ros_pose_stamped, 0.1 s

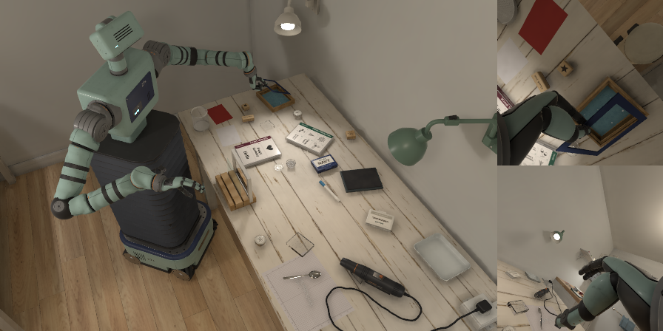R 460 -295 272, 76 13 -64, 65 -6 76, 73, tips 13 -3 104, 18 82 105, 3 82 106. L 418 543 119, 61 59 -52, 20 52 83, 0, tips 11 -33 104, 14 -43 105, 5 -37 57. Base. Camera 1047 -1110 1462, -28 61 -74, 93 36 -6
right_pose: {position: {x: 0.4596, y: -0.2952, z: 0.2719}, orientation: {x: 0.639, y: 0.642, z: 0.346, w: 0.245}}
right_gripper: {position: 0.0727}
right_thumb: {thumb_x: 0.0128, thumb_y: -0.0033, thumb_z: 0.1042}
right_index: {index_x: 0.0178, index_y: 0.0819, index_z: 0.1052}
right_middle: {middle_x: 0.0033, middle_y: 0.0819, middle_z: 0.1056}
left_pose: {position: {x: 0.4178, y: 0.5431, z: 0.1189}, orientation: {x: 0.244, y: 0.837, z: 0.425, w: 0.242}}
left_gripper: {position: 0.0000}
left_thumb: {thumb_x: 0.0115, thumb_y: -0.0326, thumb_z: 0.1041}
left_index: {index_x: 0.0140, index_y: -0.0429, index_z: 0.1054}
left_middle: {middle_x: 0.0053, middle_y: -0.0366, middle_z: 0.0572}
base: {forward: 0.0000, left: 0.0000, turn_left: 0.000}

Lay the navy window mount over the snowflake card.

right_gripper: {position: 0.0731}
right_thumb: {thumb_x: 0.0120, thumb_y: -0.0033, thumb_z: 0.1049}
right_index: {index_x: 0.0178, index_y: 0.0819, index_z: 0.1051}
right_middle: {middle_x: 0.0033, middle_y: 0.0821, middle_z: 0.1056}
left_pose: {position: {x: 0.4174, y: 0.5416, z: 0.1084}, orientation: {x: 0.245, y: 0.836, z: 0.423, w: 0.249}}
left_gripper: {position: 0.0006}
left_thumb: {thumb_x: 0.0148, thumb_y: -0.0373, thumb_z: 0.1034}
left_index: {index_x: 0.0142, index_y: -0.0408, index_z: 0.1051}
left_middle: {middle_x: 0.0053, middle_y: -0.0364, middle_z: 0.0575}
base: {forward: 0.0001, left: 0.0001, turn_left: 0.000}
